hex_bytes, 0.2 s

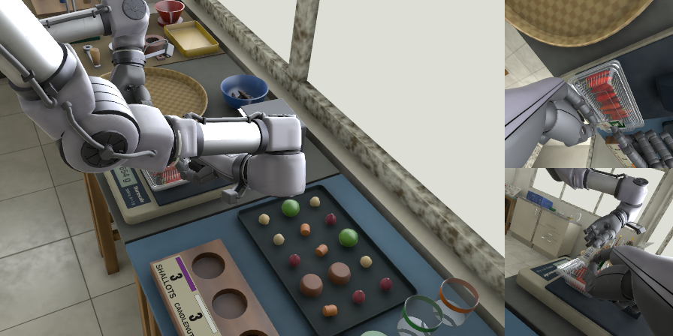R -80 640 691, -47 86 17, -56 -45 70, 0, tips 33 78 94, 27 116 119, 5 40 64, -11 37 59, -27 36 54. L -165 579 762, 48 26 -84, 48 -88 0, 0, tips 15 -44 124, 21 -55 125, 5 -43 68, -11 -41 60, -27 -39 54. Base. Camera 1432, 4 65 76, 100 -6 0

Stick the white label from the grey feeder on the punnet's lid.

800800800800800800FFF8008008007FA7EA80E800800800800800800800800800800800800800800800FFF800800800800800800800800800800800800800800800800800800
